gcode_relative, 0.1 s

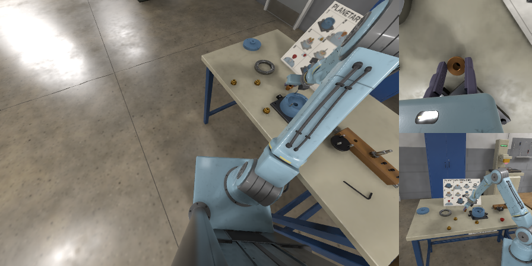R 577 -292 895, 51 -2 -86, -6 -100 -1, 35. Camera 1 188 1428, 43 3 -90, 6 -100 0

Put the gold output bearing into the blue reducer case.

G91 G1 X-0.1 Y0.1 Z4.4 A0.0 B0.0 C0.0 S0.0
